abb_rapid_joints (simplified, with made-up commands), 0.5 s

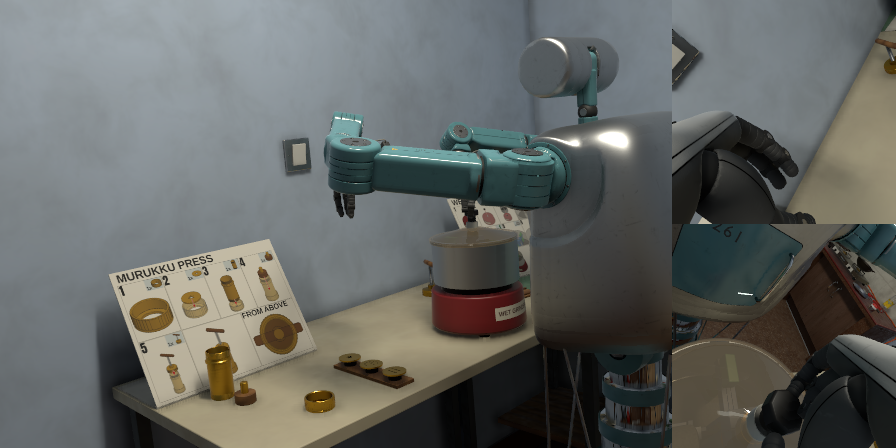R joints 99 25 -78 87 124 -88 -67, 426 -47 272, 0 0 -100, -67 74 0, 21, tips 16 20 107, 17 69 108, 6 44 74. L joints 112 49 -87 94 86 -69 23, 579 217 327, 0 1 -100, -91 42 1, 34, tips 15 -22 125, 24 -72 125, 6 -71 126. Torso joints 285. Base. Camera -634 1283 528, 76 -64 -14, -65 -75 -10
T_ROB_R: MoveAbsJ [98.5,25.0,-78.3,87.4,124.4,-87.7,-67.0], v10, fine, tool0;
T_ROB_R: g_MoveTo 20.9;
T_ROB_R: Set_thumb [16.1,20.2,106.6];
T_ROB_R: Set_index [16.9,68.7,108.3];
T_ROB_R: Set_middle [6.3,43.5,74.0];
T_ROB_L: MoveAbsJ [111.8,49.0,-86.7,94.0,86.1,-68.8,22.5], v10, fine, tool0;
T_ROB_L: g_MoveTo 34.4;
T_ROB_L: Set_thumb [15.0,-21.9,124.8];
T_ROB_L: Set_index [24.0,-71.6,125.4];
T_ROB_L: Set_middle [6.2,-71.1,125.7];
Set_torso [284.6];
Set_base [0.0,0.0,0.0];

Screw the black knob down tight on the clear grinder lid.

T_ROB_R: MoveAbsJ [102.7,37.9,-83.2,107.6,110.5,-63.6,-23.7], v200, fine, tool0;
T_ROB_R: g_MoveTo 2.5;
T_ROB_R: Set_thumb [17.0,29.2,104.2];
T_ROB_R: Set_index [18.1,59.9,104.5];
T_ROB_R: Set_middle [6.4,43.6,68.4];
T_ROB_L: MoveAbsJ [111.9,49.0,-86.6,94.1,86.2,-68.9,22.5], v10, fine, tool0;
T_ROB_L: Set_thumb [14.8,-22.1,124.8];
T_ROB_L: Set_index [24.0,-71.7,125.4];
T_ROB_L: Set_middle [6.3,-71.2,125.7];
